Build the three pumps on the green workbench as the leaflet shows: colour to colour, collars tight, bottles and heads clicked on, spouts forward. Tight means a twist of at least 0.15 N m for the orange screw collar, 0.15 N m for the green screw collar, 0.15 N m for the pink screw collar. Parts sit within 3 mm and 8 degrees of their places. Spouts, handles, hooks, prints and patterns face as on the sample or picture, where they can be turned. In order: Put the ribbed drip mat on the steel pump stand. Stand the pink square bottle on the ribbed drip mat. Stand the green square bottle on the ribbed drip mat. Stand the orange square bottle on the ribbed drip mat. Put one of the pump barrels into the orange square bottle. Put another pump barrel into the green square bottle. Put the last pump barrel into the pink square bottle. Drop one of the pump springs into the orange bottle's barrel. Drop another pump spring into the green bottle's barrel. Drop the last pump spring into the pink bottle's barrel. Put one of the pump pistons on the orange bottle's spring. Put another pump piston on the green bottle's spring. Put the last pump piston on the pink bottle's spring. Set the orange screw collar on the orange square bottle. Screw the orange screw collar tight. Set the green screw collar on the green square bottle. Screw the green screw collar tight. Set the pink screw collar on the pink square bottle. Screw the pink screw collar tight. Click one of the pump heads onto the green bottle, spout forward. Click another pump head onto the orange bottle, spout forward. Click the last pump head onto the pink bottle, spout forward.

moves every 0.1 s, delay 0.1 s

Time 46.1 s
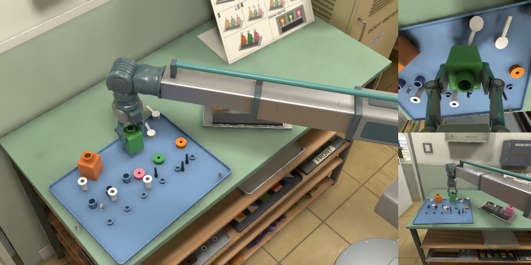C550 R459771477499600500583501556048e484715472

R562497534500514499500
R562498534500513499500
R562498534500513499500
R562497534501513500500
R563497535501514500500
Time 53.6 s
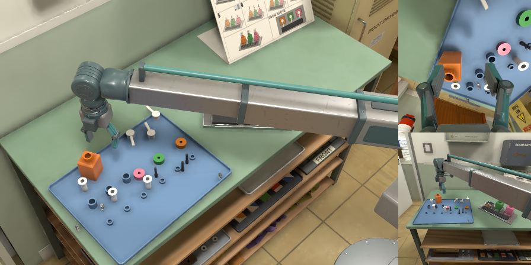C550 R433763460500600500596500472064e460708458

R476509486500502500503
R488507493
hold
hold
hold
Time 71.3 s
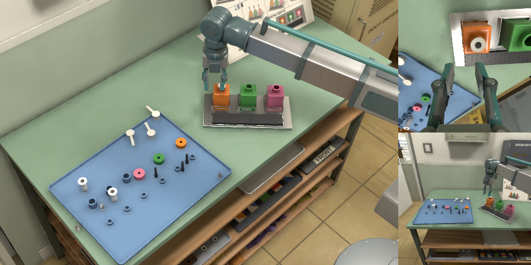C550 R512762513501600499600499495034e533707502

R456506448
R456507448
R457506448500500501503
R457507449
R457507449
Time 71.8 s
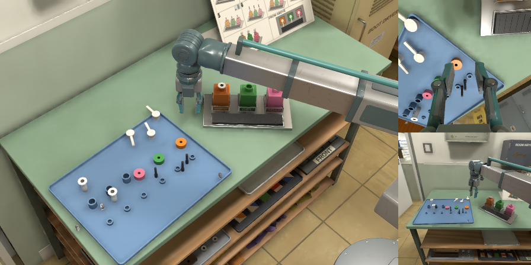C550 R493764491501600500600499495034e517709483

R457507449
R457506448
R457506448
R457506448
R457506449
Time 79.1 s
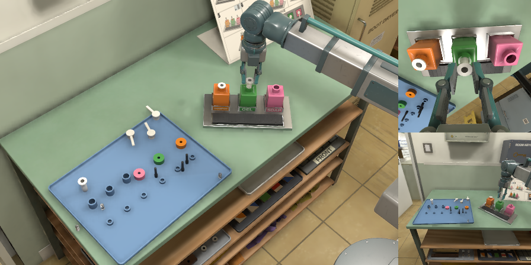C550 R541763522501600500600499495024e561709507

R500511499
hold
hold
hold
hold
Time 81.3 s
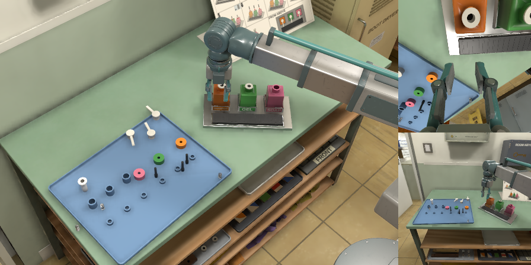C550 R513763503501600500600499495034e536708493

R444505461
R444505461500500501503
R443506461500500500503
R443506461500500500503
R443506462
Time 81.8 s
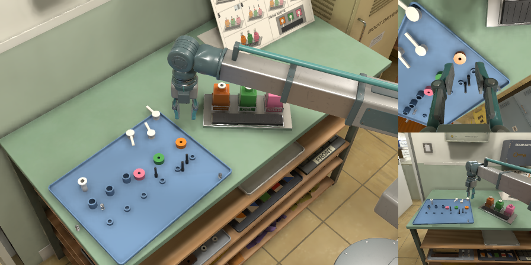C550 R490765486501600500600499495037e513710479

R444505462
R444505461
R444505461
R443505461
R443505461
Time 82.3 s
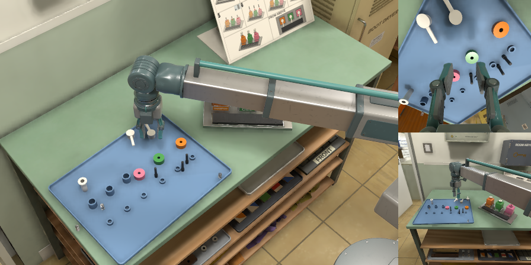C550 R466768470501600500600499495037e490712465

R443505461
R444505462500500501500
R444506461
R444506462
R443506461
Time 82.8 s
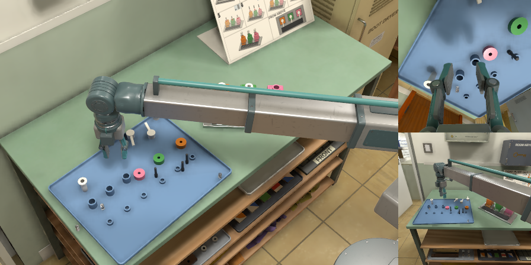C550 R442770454500600500600500495037e467714451

R450507466
R462511473
R476511484
hold
R495503497
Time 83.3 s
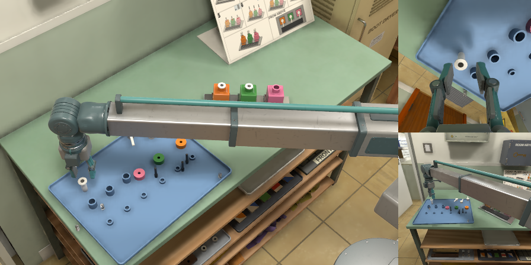C550 R422774441500600500600500495037e447717439

hold
hold
R500500500
R501501500
R501508500
R501515500
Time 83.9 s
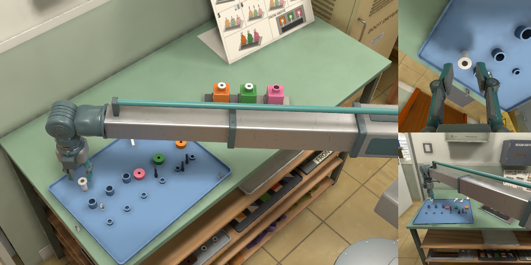C550 R422774440500600500600500495037e447718439

R500516500
R500512500
R500506500
hold
R500501500
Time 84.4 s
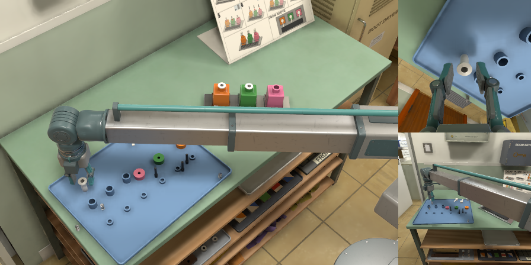C550 R422779440500600500600500495037e447722439

R500500500500500500483
hold
R500500500
hold
hold
hold
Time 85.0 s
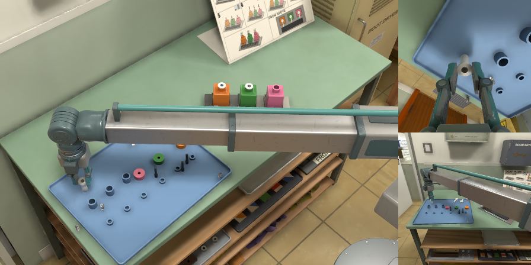C550 R422779440500600500600500495023e447722439

R501493500500500500496
R502481501
R513473508
R531474518
R548480528
R558485533
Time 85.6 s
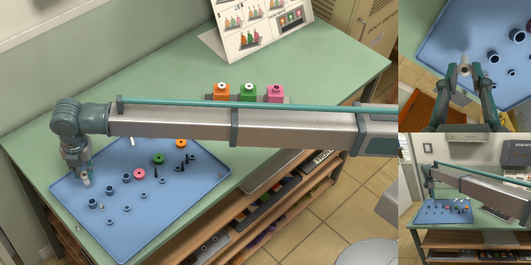C550 R428772444500600500600500495023e455715443

R562489536
R562491536
R562492536
R562491536
R563491536
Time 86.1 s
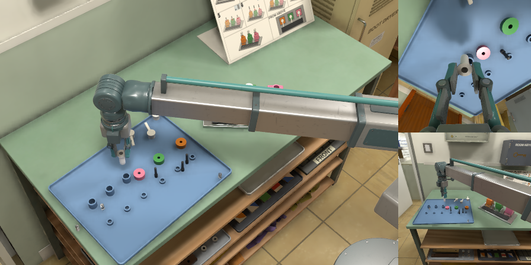C550 R451767457500600500600500495023e476712454

R563491536
R562491536
R562492536
R562492536
R562492536
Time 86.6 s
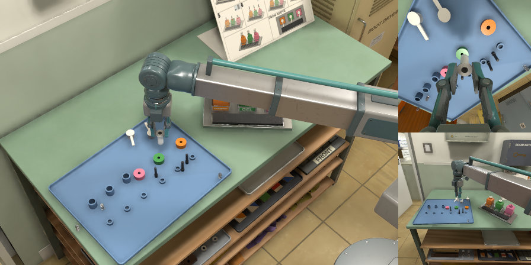C550 R477764472500600500600500495023e502708467

R562491536
R562491536
R562491536
R563492536
R563492536
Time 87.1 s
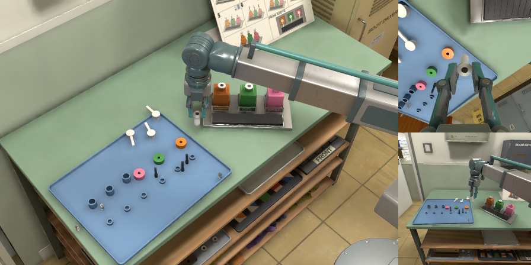C550 R506760489500600500600500495023e532705482

R562492536
R562491536
R562491536
R562491535
R562491535
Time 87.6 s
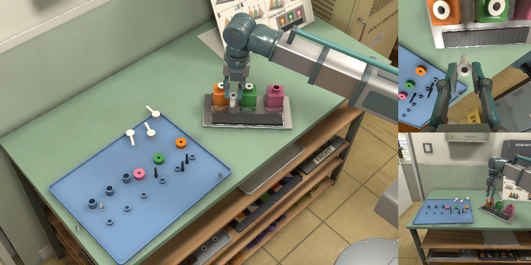C550 R532756504500600500600500495023e557702494

R562491535
R562491536
R555496532
R542504524
R526508515
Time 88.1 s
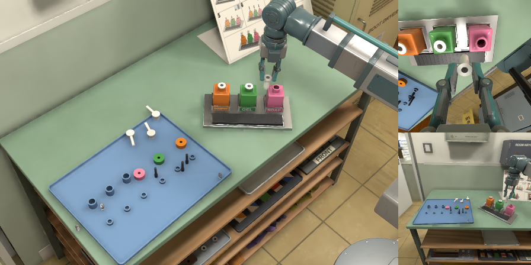C550 R555753518499600500600501495023e576700503

R513506507
R505503503
hold
hold
hold
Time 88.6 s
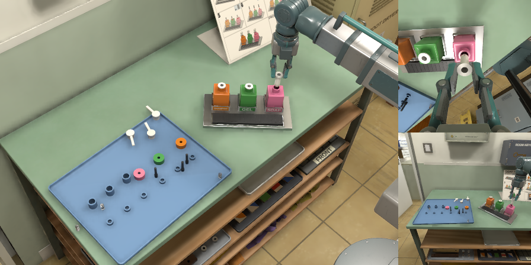C550 R562755521500600500600500495023e581702505

R499502500
R499503500499500500500
R499504500
R500504500
R500504500
R500505500
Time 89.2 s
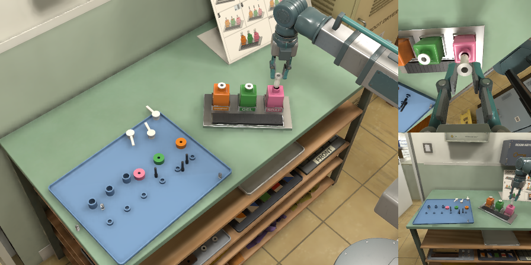C550 R562756521500600499600500495023e581703506

R500510500
R500515499
R500519499
R500521499
R500520499
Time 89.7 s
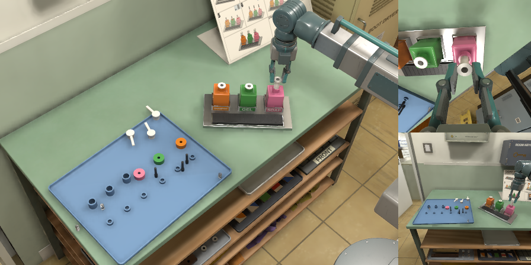C550 R562761521500600499600500495023e581707506

R500518499
R500512499
hold
hold
hold
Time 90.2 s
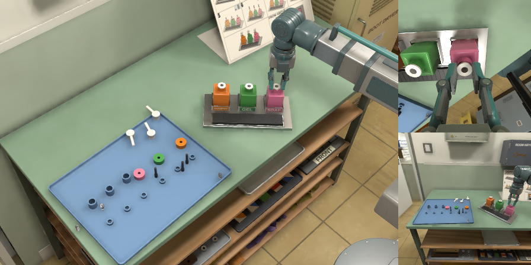C550 R562767521500600500600500495023e581712505

R500500500500500500511
hold
hold
hold
R500498500
R499490498
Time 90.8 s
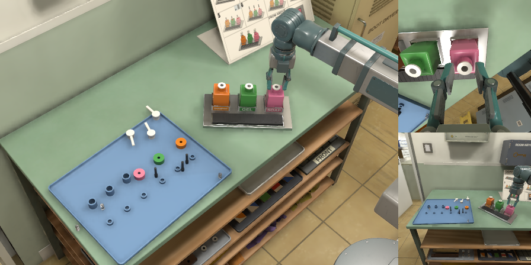C550 R562767521500600500600500495034e581712505

R495481493
R486485478
R475495462500500500497
R468507450
R465512446500500500496
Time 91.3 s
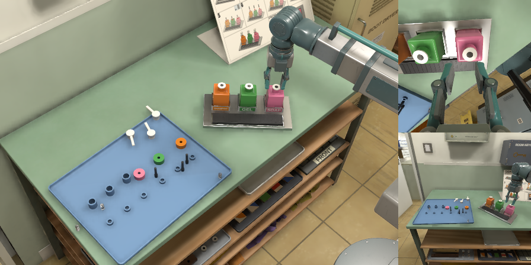C550 R558763515500600500600500495034e578708500

R465514445
R464514445
R464514444
R464514444500500500497
R465514444
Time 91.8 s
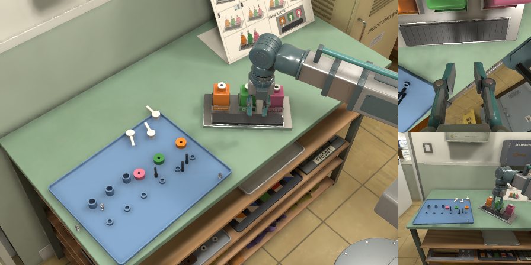C550 R542769490500600500600500495028e563714477

R465514445
R465514445
R464514445499499501497
R464514445
R466514447
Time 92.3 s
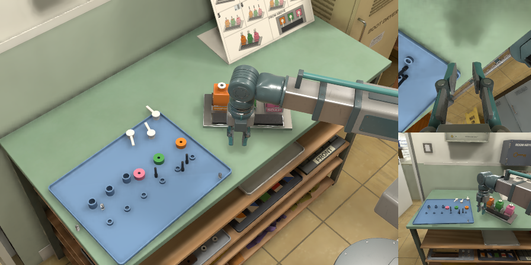C550 R528774469500600501600500496024e552718462

R473516458
R481516471
R490512484
hold
hold
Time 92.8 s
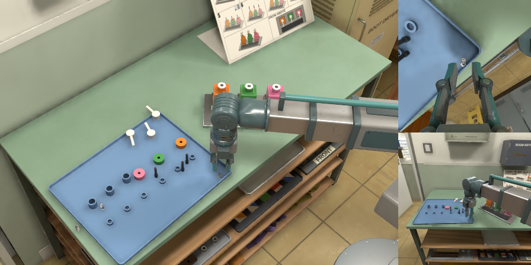C550 R518780452500600500600500496024e542723449

hold
hold
R500509500
R500517500
R500518500
R500513500
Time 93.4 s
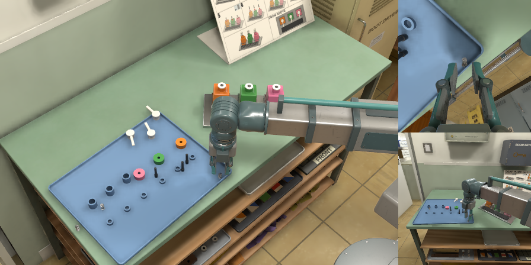C550 R517783452500600500600500496024e542725449

hold
R500503500
hold
R500501500500500500485
R500500500
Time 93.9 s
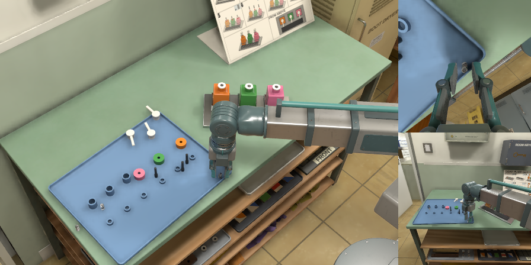C550 R517787452500600500600500496024e542728449

hold
hold
hold
R500500500500500500497
hold
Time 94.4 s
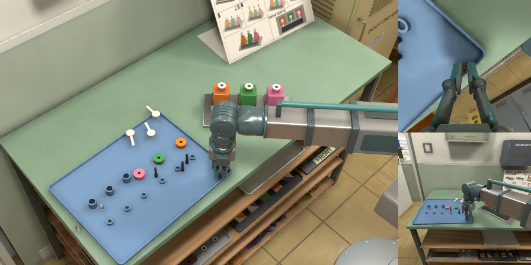C550 R517787452500600500600500496009e542728449

hold
R500498501
R500488502
R500477506
R501470521
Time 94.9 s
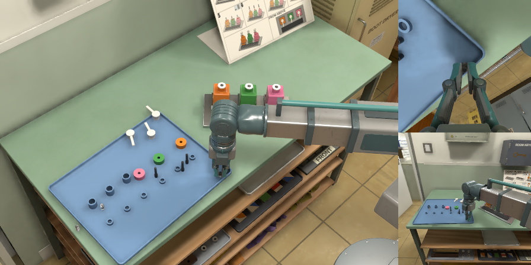C550 R517785452500600500600500496009e542727449

R501469540
R502474556
R502477564
R502480566
R502480567
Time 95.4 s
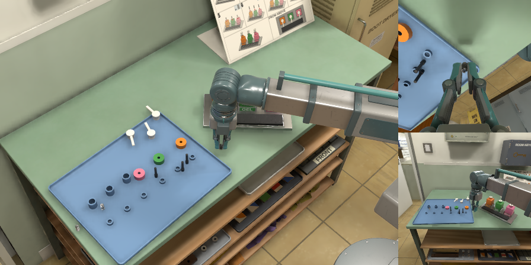C550 R518773471500600499600500496009e542718463

R503481567
R503481568
R502481568
R502481567
R502481567
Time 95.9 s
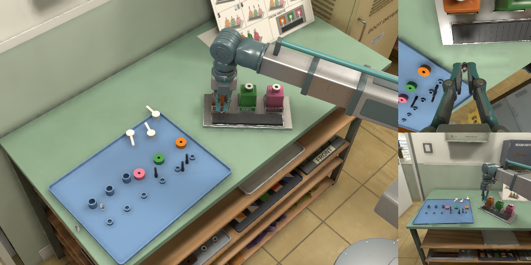C550 R519764502500600499600500496009e542709492

R502482564
R502491551
R501500535
R501505518
hold
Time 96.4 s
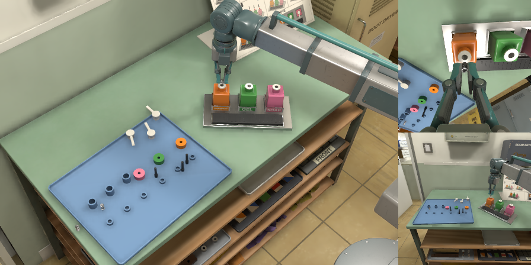C550 R520760521500600499600500496009e541706508

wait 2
R500500500
hold
R500501500
R499502500500500499500
R499504499
R499504499
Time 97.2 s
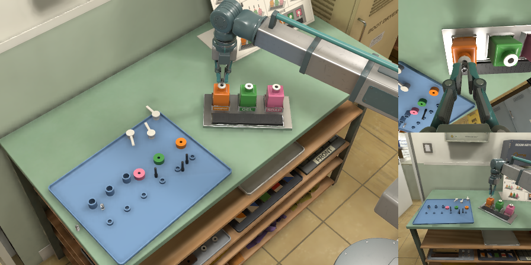C550 R520761523500600500600500496009e541707510

R500504499
R500504500
R500507500
R500511500
R500512500
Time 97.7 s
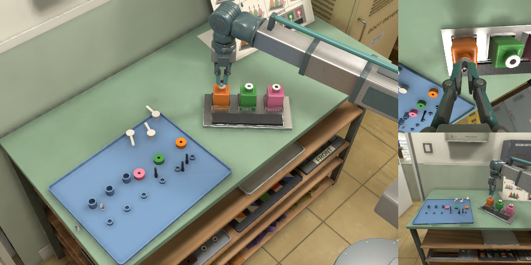C550 R519763522501600500600499496009e541708510

hold
hold
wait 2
R500500500500500500509
hold
hold
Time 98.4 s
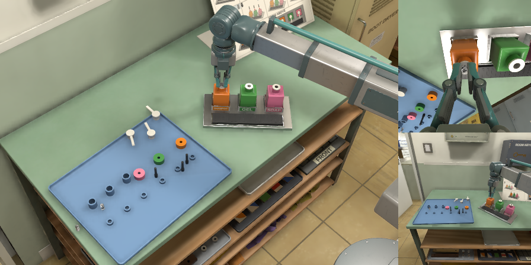C550 R519766522501600500600499496009e541711510

hold
hold
hold
R498497497
R493490491500497500500
R483489480500493500500
